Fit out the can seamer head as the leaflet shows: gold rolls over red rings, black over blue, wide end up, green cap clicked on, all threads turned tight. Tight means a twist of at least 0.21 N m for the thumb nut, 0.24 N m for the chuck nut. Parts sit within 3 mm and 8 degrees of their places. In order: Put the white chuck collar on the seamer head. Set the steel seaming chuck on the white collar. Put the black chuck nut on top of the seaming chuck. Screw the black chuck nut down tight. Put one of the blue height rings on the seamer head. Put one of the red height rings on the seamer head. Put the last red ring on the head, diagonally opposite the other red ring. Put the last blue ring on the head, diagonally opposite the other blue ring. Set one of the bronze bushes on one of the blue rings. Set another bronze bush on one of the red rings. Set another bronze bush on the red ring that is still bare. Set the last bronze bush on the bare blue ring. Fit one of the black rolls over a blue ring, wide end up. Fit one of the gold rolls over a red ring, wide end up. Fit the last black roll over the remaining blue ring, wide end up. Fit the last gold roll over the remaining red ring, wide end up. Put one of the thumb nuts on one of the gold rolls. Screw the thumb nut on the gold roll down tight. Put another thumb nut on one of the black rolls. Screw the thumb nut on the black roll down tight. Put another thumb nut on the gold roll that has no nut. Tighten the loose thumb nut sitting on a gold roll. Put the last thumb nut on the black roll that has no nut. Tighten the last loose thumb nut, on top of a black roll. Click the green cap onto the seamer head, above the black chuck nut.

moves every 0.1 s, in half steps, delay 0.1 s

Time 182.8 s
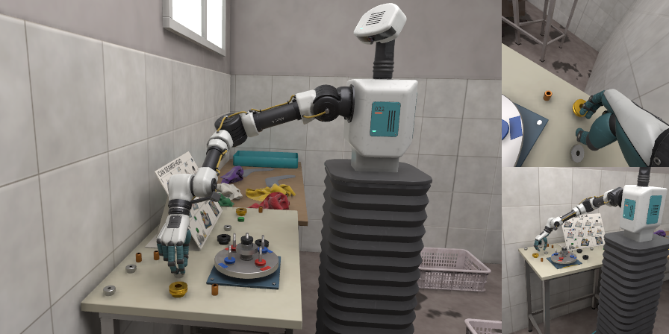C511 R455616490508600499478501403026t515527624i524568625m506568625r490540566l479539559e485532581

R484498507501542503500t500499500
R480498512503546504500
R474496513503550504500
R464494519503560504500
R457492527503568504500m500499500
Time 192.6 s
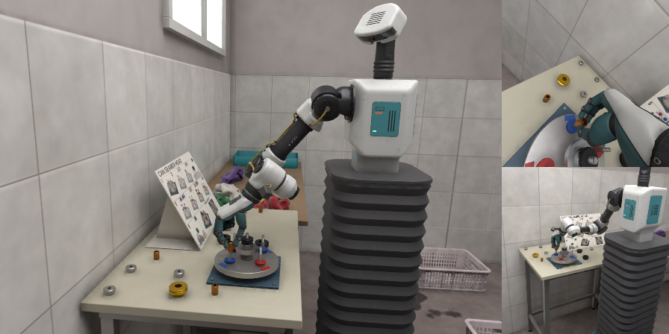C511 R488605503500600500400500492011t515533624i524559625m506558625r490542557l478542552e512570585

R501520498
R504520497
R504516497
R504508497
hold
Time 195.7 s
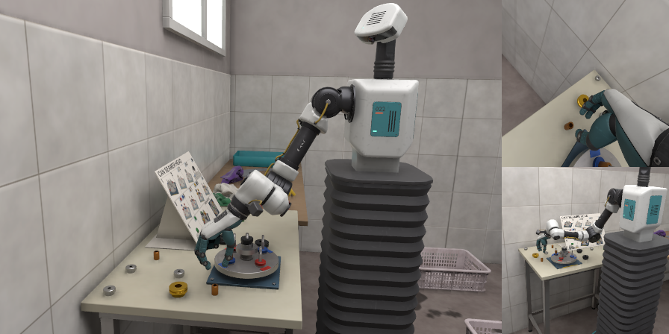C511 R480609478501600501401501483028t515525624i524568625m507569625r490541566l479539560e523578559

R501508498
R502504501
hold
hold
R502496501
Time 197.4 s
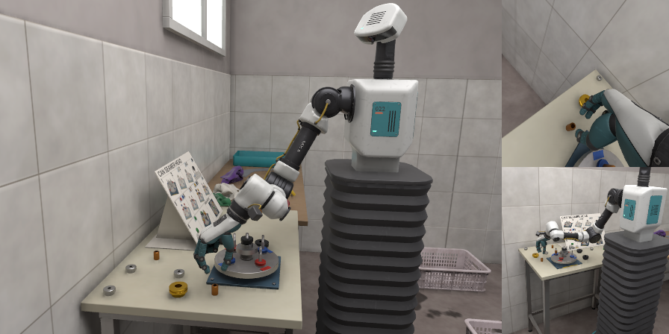C511 R479611478500600500401500483028t515525624i524568625m507568625r490540566l479539560e524579559

R502518501
R503530504
R501536503
R502540501
R502538501
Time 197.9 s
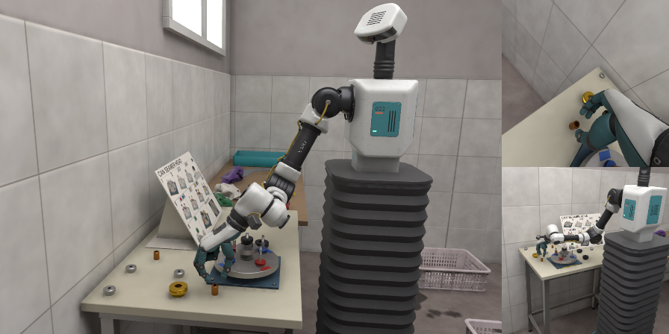C511 R479617478500600500401500483028t515525624i524568625m507568625r490541566l479539560e525580560

R502530501
R502522501t500504500i500496500m500495500
R504514500
R503506499t500504500i500496500m500495500
Rt500504500i500495500m500495500
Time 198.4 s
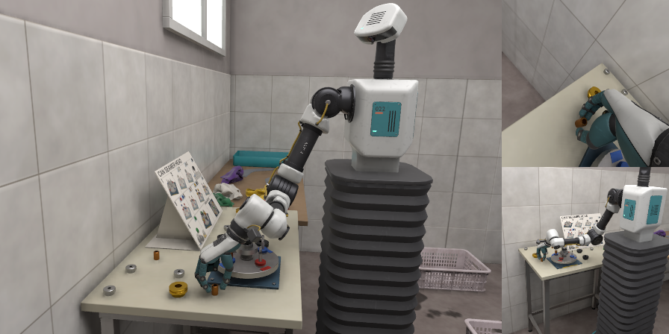C511 R479624478500600500401500483020t515529624i524564625m507564625r490541566l479539560e528581560

Rm500495500
Rt500503500i500495500m500495500
Rt500504500i500495500m500495500
Rt500499500i500495500m500499500
Rt500503499i499499499m499498499l500500499
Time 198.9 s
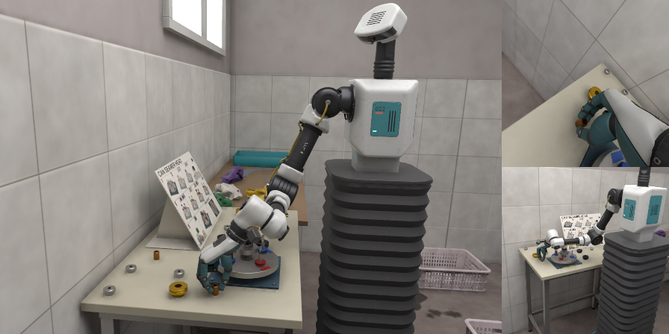C511 R479624478500600500401500483012t515531625i524559626m507559626r490541566l479539560e528581560

Rt501508498i499499499m499497498r500500497l501500497
Rt501508498i499500499
Rt501506499i500498500r500500497
R502492501t500505499i500497499r500500497l500500498
R503482502
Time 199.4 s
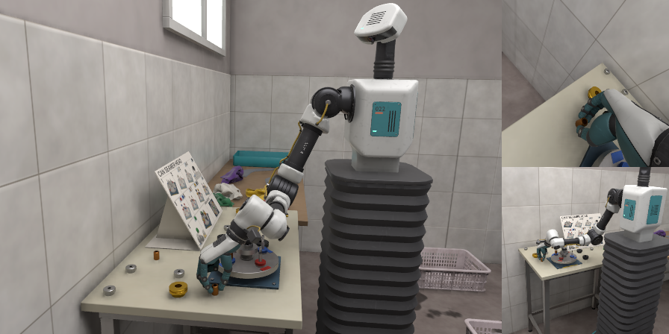C511 R479624478500600500401500483011t515532624i524559626m506558625r490540562l479539557e528581560

R505460503500498500500r500501498l500501498
R507434504500496500500r500501498
R517418510500492500500l500501499
R530420519500486500500t500506498l500501499
R546432533500478500500t500507498i499497499m500497499
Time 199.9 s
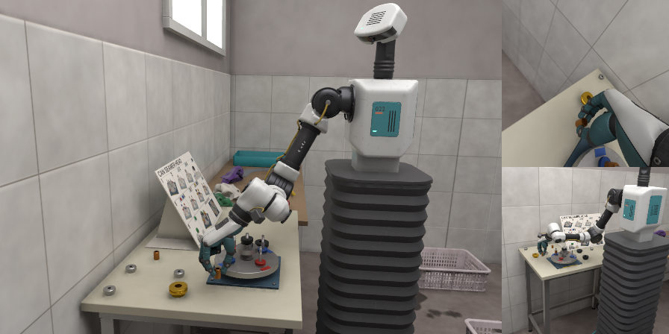C511 R481611480500600500402500479011t515532624i524559625m506558625r490541560l479540554e524580562

R562444544500470500500m500496499r500501499l500501499
R575452554500464500500i499496499r500501498l500500499
R582458558500460500500l500500499
R581464555501460498500
R577470550501464498500
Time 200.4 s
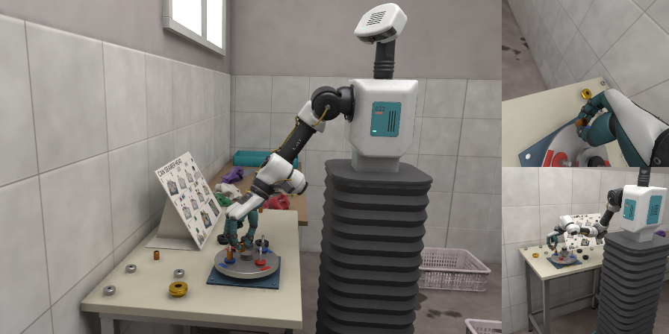C511 R500598494499600499414499450011t515533624i524559625m506558626r490542558l478541553e517574583

R563478540501470498500
R544490527501480498500
R527500513501488498500
R514504503500494500500
R506504497
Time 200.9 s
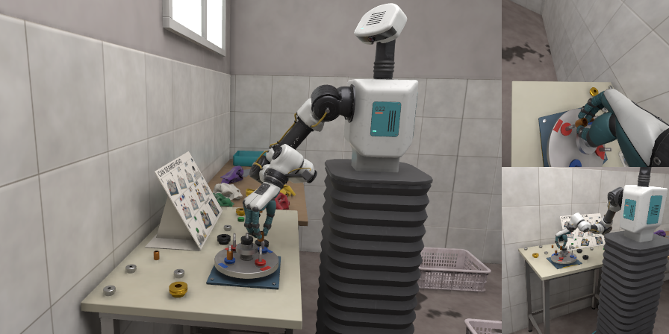C511 R509596500500600500423500436011t515533624i524559625m506558626r490542558l478541553e517571593

hold
R504500497
hold
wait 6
R505500496
hold
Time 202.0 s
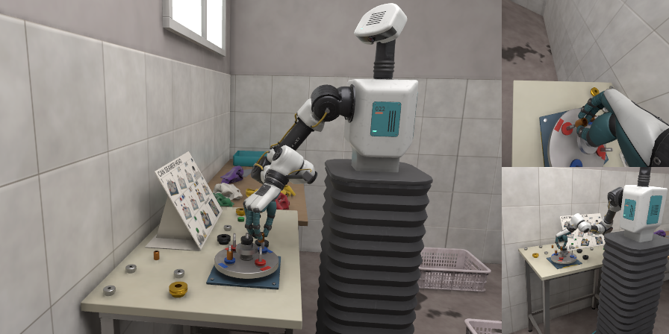C511 R509596500500600500423500436011t515533624i524559625m506558626r490542558l478541553e518572593

R505498496
hold
hold
hold
R504504497
R501508498
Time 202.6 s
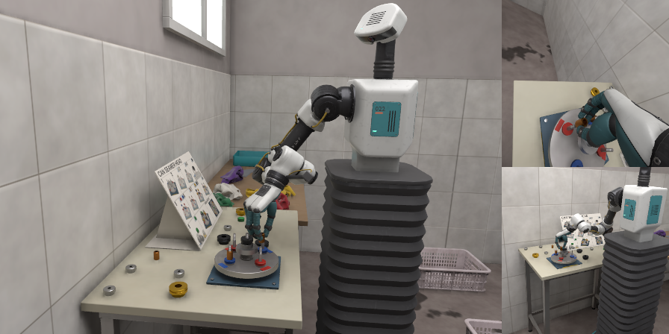C511 R509597500500600500423500436011t515533624i524559625m506558626r490542558l478541553e519573592

R501510498
R503510499
R504512497
R504512497
R504514497
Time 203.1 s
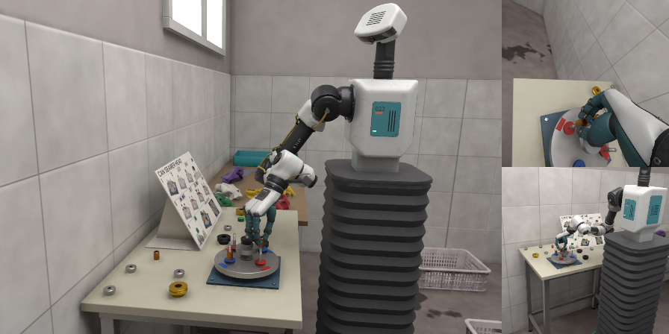C511 R509600500500600500423500436011t515533624i524559625m506558626r490542558l478541553e521574593

R504518497
R503522499
R503522499
R504522497
R504522497
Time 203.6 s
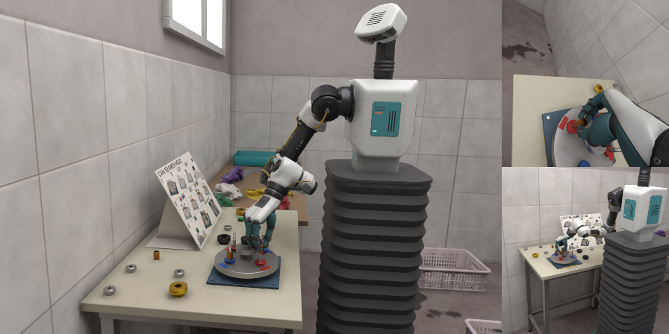C511 R509606500500600500423500436011t515533624i524559625m506558626r490542558l478541553e527577595

R502520497
R503520499
R504516497
R504508497
R502502497
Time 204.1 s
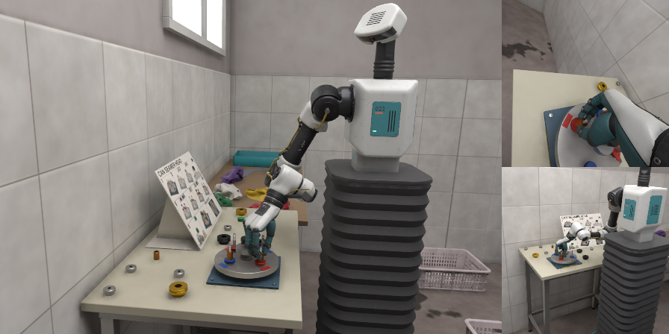C511 R509611500500600500423500436011t514533624i524559625m506558626r490542558l478541553e530578595

hold
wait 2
Rt501504499i500498499m500498499
Rt500501500i500500501m500499500
Rt500498500i500502500m500502500
Rt500496500i500504500m500504500
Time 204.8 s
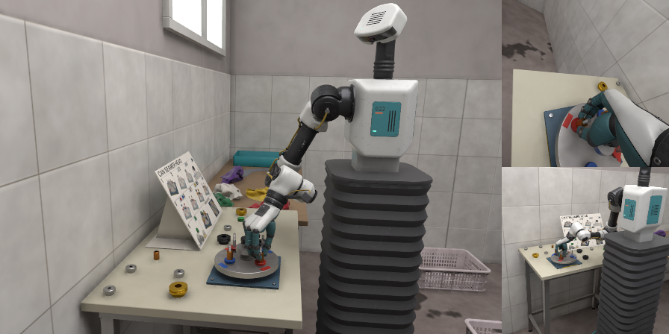C511 R509611500500600500423500436011t514532624i524559625m506559626r490542558l478541553e530578595

Rt500493499i500508499m500510499r500500502l500500502
Rt501494500i500507500r500500503
Rt501498500m500505500r500499504l501497503
Rr500500504l501498503
Rm500499500r500500502l501499504
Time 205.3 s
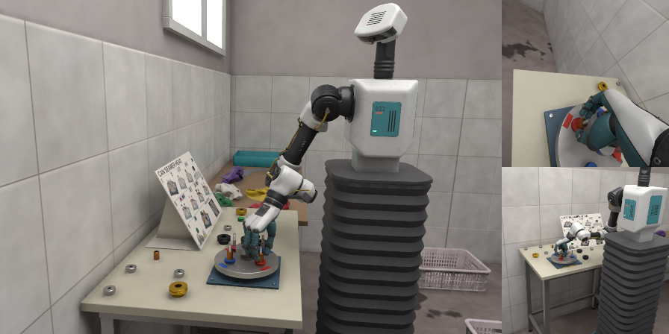C511 R509611500500600500423500436027t515526624i524567625m506568625r490541561l479539556e530578595

Rr500500502
R503492499r499500502l500500502
R503482499
R503466499r500499501l500500501
R502450497r500499501
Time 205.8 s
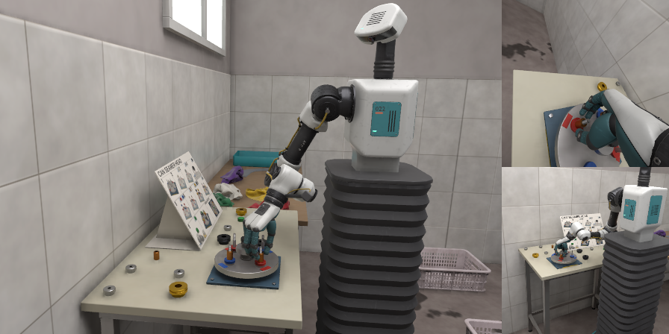C511 R509609500500600500423500436026t515526624i524567625m506567625r490542564l479539559e529578595

R491446495500508500500t500499500i500501500m500501500
R471454495501522498500r500499501
R443468495501540498500
R414480498503556499500
R398488502502566501500
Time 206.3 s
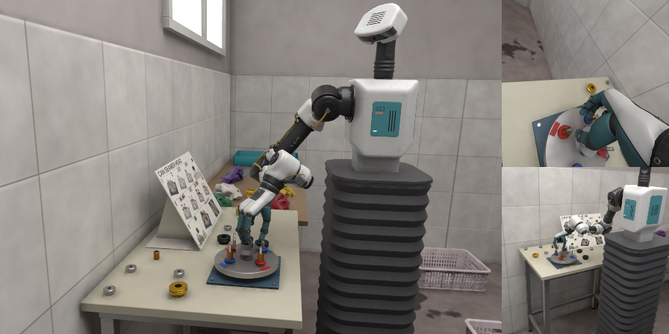C511 R503599500501600500415500448027t515526624i524568625m506568625r490540566l479539560e514570591

R390492507502568501500
R391496514499568502500
R390500521499566502500
R393504527502562501500
R394506530502558501500
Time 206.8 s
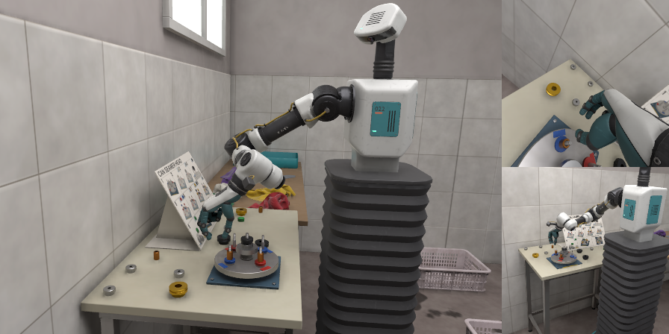C511 R472598504501600500400501509028t515525624i524568625m506568625r490540566l479539560e490543582

R397508536500554500500
R399512542499552502500
R402512548501548503500
R407518555500546500500
R411520560500540500500
